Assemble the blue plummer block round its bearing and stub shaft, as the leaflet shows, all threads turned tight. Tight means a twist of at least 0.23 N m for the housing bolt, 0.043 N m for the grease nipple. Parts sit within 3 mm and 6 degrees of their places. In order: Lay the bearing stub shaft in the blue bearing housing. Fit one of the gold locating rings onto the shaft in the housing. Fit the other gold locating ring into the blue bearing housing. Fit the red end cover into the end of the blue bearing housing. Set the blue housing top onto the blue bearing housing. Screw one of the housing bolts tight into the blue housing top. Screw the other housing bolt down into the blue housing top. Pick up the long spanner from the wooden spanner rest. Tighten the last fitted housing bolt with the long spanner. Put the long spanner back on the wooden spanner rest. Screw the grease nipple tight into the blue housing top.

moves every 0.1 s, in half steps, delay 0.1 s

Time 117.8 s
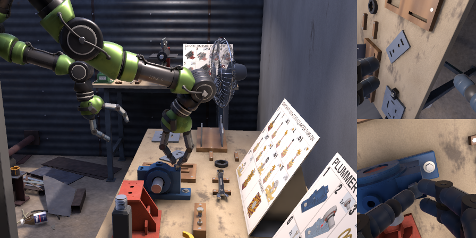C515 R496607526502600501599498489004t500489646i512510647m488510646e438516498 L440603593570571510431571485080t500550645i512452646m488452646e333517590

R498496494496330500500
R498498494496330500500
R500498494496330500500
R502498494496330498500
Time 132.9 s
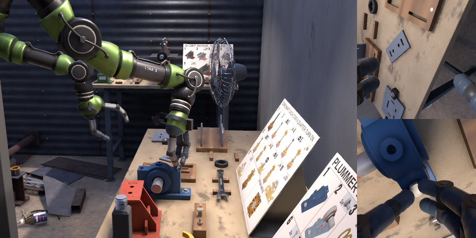C515 R496607526500600502533498594004t500489645i512510647m488510647e433517505 L440603593570571510431571485080t500550645i512452646m488452646e333517590

R502498496496330496500
R502498498496330496500
R502498498498330496500i500499500
R502498498498330496500
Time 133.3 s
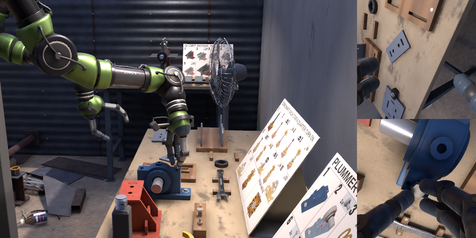C515 R497608526498600501447498585005t500489645i512512647m488510647e418527500 L440603593570571510431571485080t500550645i512452646m488452646e333517590

R502496498500336494500
R502496498502348494500
R502496498502362494500
R504502498502396494500
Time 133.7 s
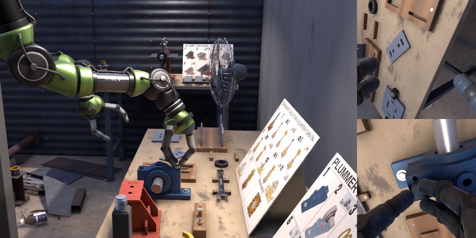C515 R497608526497600500401497515004t500489645i512510647m488510647e406532492 L440603593570571510431571485080t500550645i512452646m488452646e333517590

R504510498502434494500
R502516498
R502516498502490496500m500498500
R502514498500522498500
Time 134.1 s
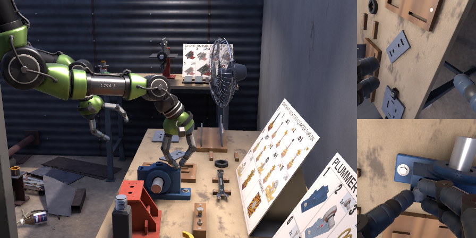C515 R497608526499600500402499479005t500489645i512510647m488512647e403533489 L440603592570570510431571485080t500550645i512452646m488452646e333517590

R500512496500560498500
R502512496500594500500m500497500
R502512496500624498500
R502512496500646498500m500497500
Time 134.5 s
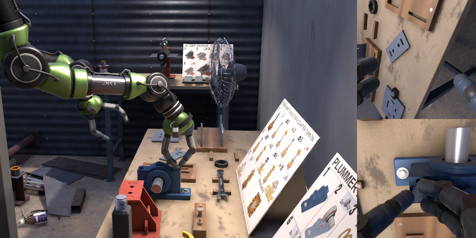C515 R497609526499600500400499508004t500489645i512509646m488511646e404533490 L440603592570570510431571485080t500550645i512452646m488452646e333517590

R502512496498662498500
R502512496498668496500
R502510496496670496500i500502501
R502510496496672498500
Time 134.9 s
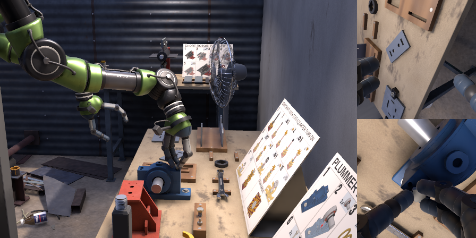C515 R496609526499600502438498578004t500488645i512509646m488510646e413529497 L439603592570570510431571485080t500550645i512452646m488452646e333517590

R502510496496672500500t500501500
R500510494496672500500i500502501
R498506496496670502500t500502500m500498500
R496502496496670502500t500503500
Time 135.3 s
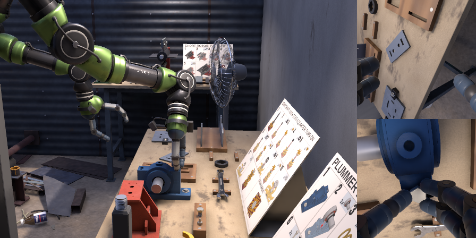C515 R496610526500600502523498597008t500487646i512513647m488510647e428520504 L440603593570570510431571485080t500550645i512452646m488452646e333517590

R496502498498670502500t500504500i500498500m500498500
R496502498498672502500i500497499
R498502500498672502500t500505499i500496499
R498504500500672502500t500506499
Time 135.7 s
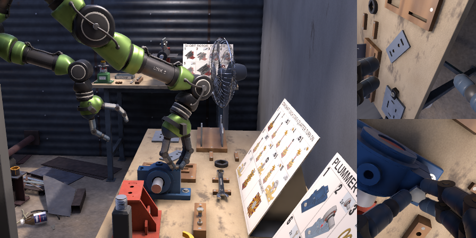C515 R496610526501600501590499543008t500486647i512513648m488509647e442510505 L440603592570570510431571485080t500550645i512452646m488452646e333517590

R500504502500672502500t500506498i500496498m500499499
R500504502500672500500t500507498i500495498
R502504502500672500500
R504504502502672498500t500508498i500495498m500499499
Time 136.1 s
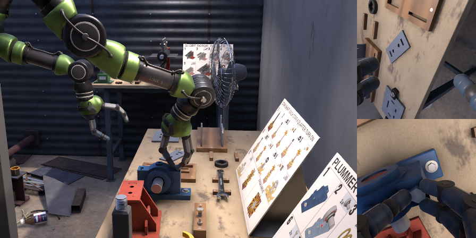C515 R496610526500600499590499457008t500486646i512512647m488510647e439515497 L440603592570570510431571485080t500550645i512452646m488452646e333517590

R504504500502672498500
R506504500502672498500t500509497i500494498
R506504500502672498500
R508504497502670498500t500509497
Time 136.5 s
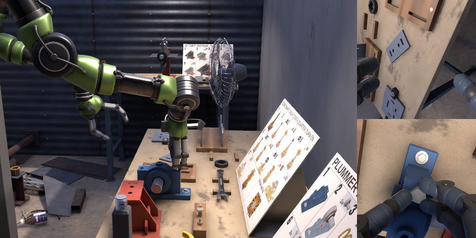C515 R496610527500600499523499403007t500487646i512512647m488511647e423526490 L440603593570570510431571485080t500550645i512452646m488452646e333517590

R506504496502662498500t500509497
R506504496502650496500i500493497
R506502496502626496500t500509497m500497498
R506498496502586496500
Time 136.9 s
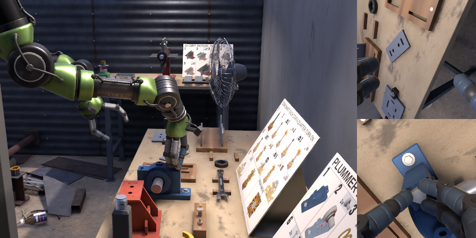C515 R496610527498600499443498418007t500488646i512511647m488511647e409532488 L440603593570570510431571485080t500550645i512452646m488452646e333517590

R504492496t500509496i500493497m500496498
R504486496t500509496
R502482496i500492497m500494498
R500484496
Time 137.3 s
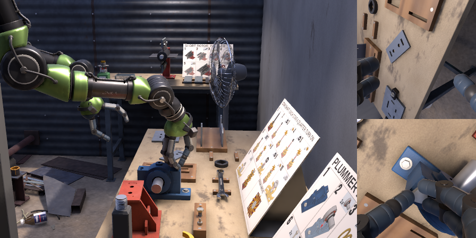C515 R497609527500600500422500437002t500492644i512508646m488513647e404533487 L440603593570571510431571485080t500550645i512452646m488452646e333517590

Rt500502499i500499500m500493498
Rt500501500i500501501
Rt500499501i500503501m500493498
R502496500t500495502i500504501
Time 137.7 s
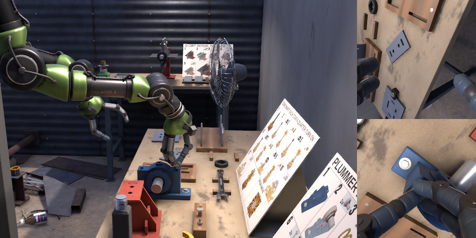C515 R497608526500600500422500437000t500495643i512506645m488511647e404533487 L440603592570570510431571485080t500550645i512452646m488452646e333517590

Rt500495502
R502496502500486498500i500502501
R502496502500452498500
R500496502500414500500t500499500m500494497
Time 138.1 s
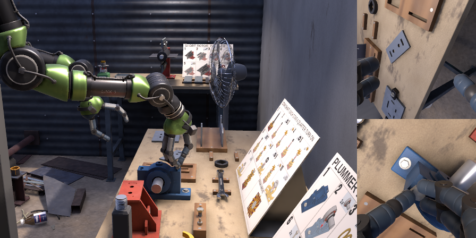C515 R496608526500600500424500435003t500490645i512510646m488510647e404533487 L440603592570570510431571485080t500550645i512452646m488452646e333517590

R500498500500380500500t500499500
R502496500500356500500
R500498502502342500500m500499500
R498496502504334502500m500504502
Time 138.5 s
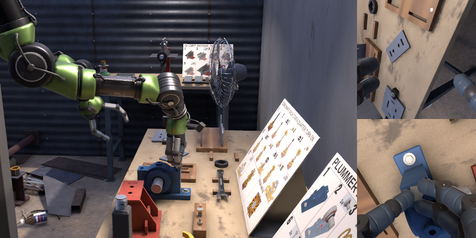C515 R496608526500600498475498403001t500489645i512510647m488505644e410532487 L440603592570570510431571485080t500550645i512452646m488452646e333517590

R496496502504332502500
R494496500502330504500m500504501
R492496499500330504500m500504501
R492496499500330504500
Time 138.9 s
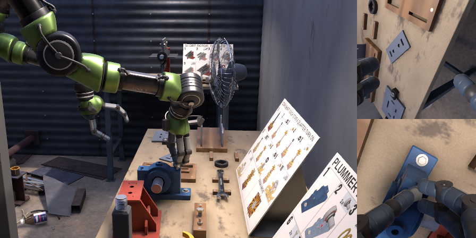C515 R497608526502600499559498420003t500489645i512510647m488508646e425525491 L440603592570571510431571485080t500550645i512452646m488452646e333517590

R494496496500330504500m500501501
R494496496498330504500
R496496494498330504500
R494496494496330502500
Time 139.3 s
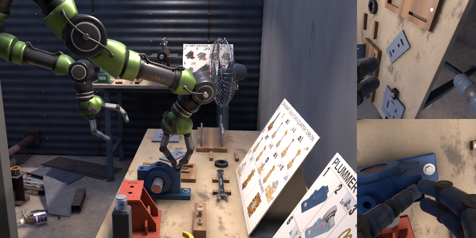C515 R496608526502600501600498496004t500489645i512510647m488510647e439515498 L440603593570571510431571485080t500550645i512452646m488452646e333517590

R496496494496330502500
R498496494496332500500
R500496494496332500500
R502496494496330498500
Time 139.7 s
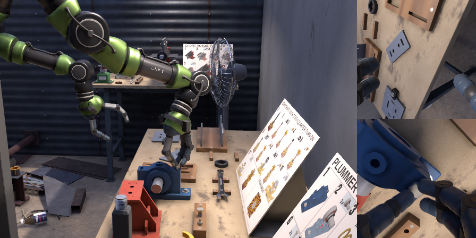C515 R496608526500600502565498576004t500489645i512510647m488510647e438513505 L440603593570571510431571485080t500550645i512452646m488452646e333517590

R502498494496330498500
R502498496496330496500
R502498496496330496500
R500498496498330496500
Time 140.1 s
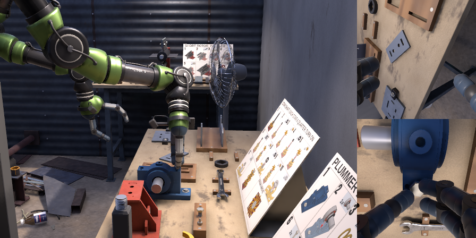C515 R497608526499600502482498598005t500489645i512511647m488510647e425523503 L440603593570571510431571485080t500550645i512452646m488452646e333517590

R500498496498330496500i500498499
R502498498500330496500
R502496498500338494500
R502496498500352494500
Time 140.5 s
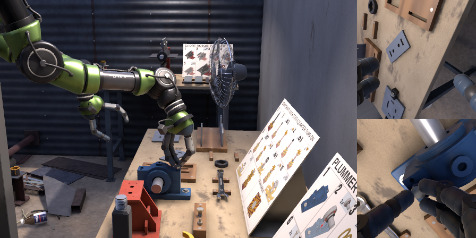C515 R497608526497600501412497547005t500489645i512511647m488510647e411530495 L440603593570571510431571485080t500550645i512452646m488452646e333517590

R502498498501370492500
R502504498502408494500m500500499
R504512498
R502516496m500499499
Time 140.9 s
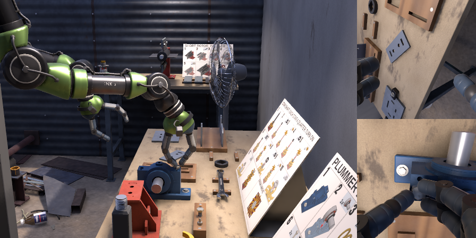C515 R497608526499600499401499484005t500489645i512510646m488511647e404533489 L440603593570570510431571485080t500550645i512452646m488452646e333517590

R502514498502498498500m500498499
R502514496500532498500m500497500
R502512496500570498500t500502499i500498500m500498500
R502512494500604500500t500505498i500496499m500496499
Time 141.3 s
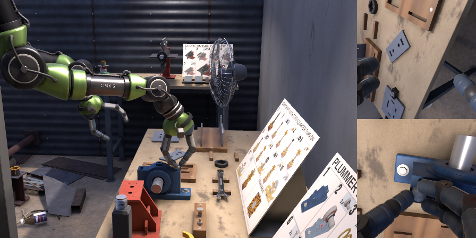C515 R497609526499600500401499486005t500489645i512509646m488512646e404533489 L439603593570570510431571485080t500550645i512452646m488452646e333517590

R502512494500632498500i500497499
R502510494498650498500
R500508494498664496500m500497499
R500508496496668496500
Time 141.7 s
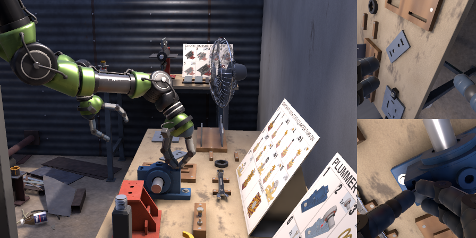C515 R497609526498600501413498550003t500490644i512508645m488512646e408531493 L440603592570570510431571485080t500550645i512452646m488452646e333517590

R500508496496670496500
R500508496496672498500
R500508498498672498500
R502508498498672500500
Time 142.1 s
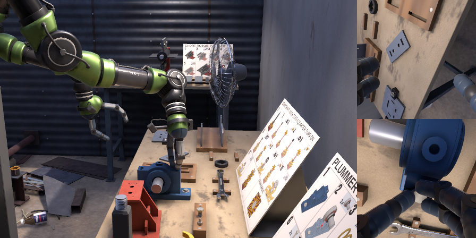C515 R496610525500600502485498599003t500490645i512508645m488512646e421525502 L439603592570570510431571485080t500550645i512452646m488452646e333517590

R502508498496670500500
R502508498496670500500
R502506496496672500500
R502508496498672500500
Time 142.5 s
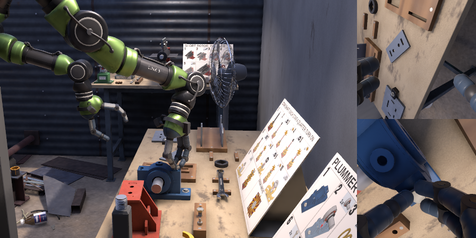C515 R495610526501600501567499574003t500488645i512506644m488511645e438513506 L439603593570570510431571485080t500550645i512452646m488452646e333517590

R502508496498672502500
R502508496500672502500
R502508498500672500500
R502508498500672500500
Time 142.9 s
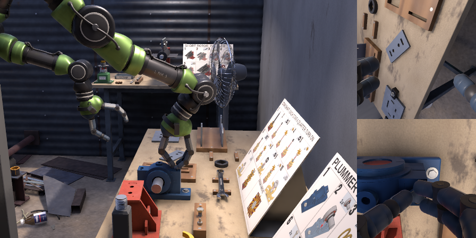C515 R496610527501600500600499493003t500487645i512506644m488510645e444510502 L440603593570570510431571485080t500550645i512452646m488452646e333517590

R502508498500672500500
R502508498502672500500
R502508498502672500500
R502508498502672500500
